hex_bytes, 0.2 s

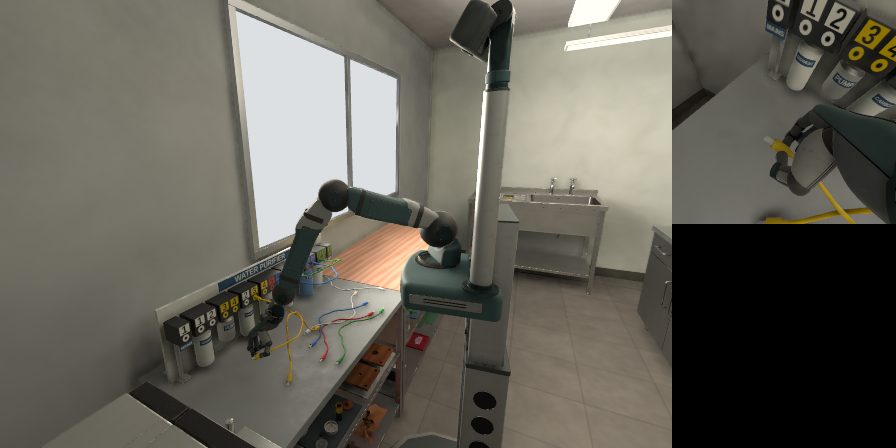R -275 680 899, 6 92 -40, -82 27 50, 0, tips 18 35 105, 19 57 107, 7 44 63. Base. Camera 768, -1 25 97, 100 4 0

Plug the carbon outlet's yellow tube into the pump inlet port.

80C84376F82A8CA997FFF800800800800800800800800800800800800
